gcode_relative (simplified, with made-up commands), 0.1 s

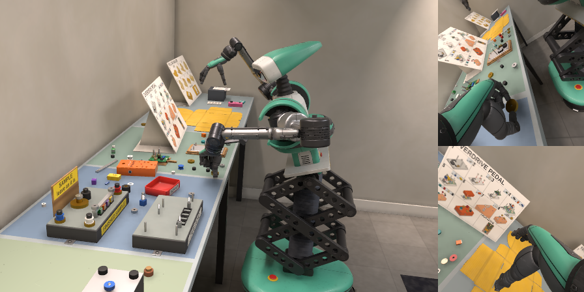R 495 -304 250, 0 0 -100, 99 17 0, 96, tips 15 -12 123, 21 106 124, 4 106 125, -13 107 122, -28 104 102. L 332 360 26, 0 0 -100, -35 94 0, 13, tips 17 -27 107, 17 -66 108, 6 -43 69, -10 -40 61, -21 -40 55. Base. Camera 23 1838 663, 18 -93 -33, -98 -21 5

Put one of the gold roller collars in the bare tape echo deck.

T2 G91 G1 X0.8 Y10.3 Z15.5 A0.0 B0.0 C1.6 S0.0
